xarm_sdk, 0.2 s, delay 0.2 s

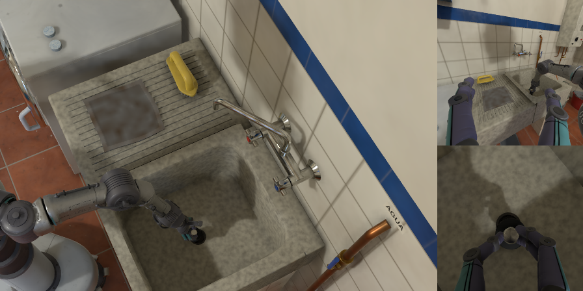R 227 -544 63, 8 -42 -90, -97 -24 3, 12, tips 0 -12 96, 8 12 97, -8 11 97. L 281 77 513, 31 -95 -7, -95 -31 -6, 83, tips 0 50 96, 8 -49 97, -8 -49 97. Camera -224 -692 1738, 41 9 -91, 31 -95 5
right.set_servo_cartesian([227.1, -544.5, 62.7, 178.0, -25.3, -75.0])
right.set_gripper_position(126)
right.move_thumb(0.0, -11.8, 95.7)
right.move_index(7.6, 12.1, 96.7)
right.move_middle(-7.6, 11.5, 96.5)
left.set_servo_cartesian([281.1, 77.3, 512.8, -138.2, -84.6, -113.7])
left.set_gripper_position(850)
left.move_thumb(0.0, 50.0, 96.0)
left.move_index(7.6, -49.4, 96.7)
left.move_middle(-7.6, -49.4, 96.7)

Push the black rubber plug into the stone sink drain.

right.set_servo_cartesian([233.6, -555.8, 34.0, 178.5, -24.9, -74.9])
right.set_gripper_position(0)
right.move_thumb(0.0, 3.9, 88.2)
right.move_index(7.6, -0.1, 92.3)
right.move_middle(-7.6, 0.2, 92.1)
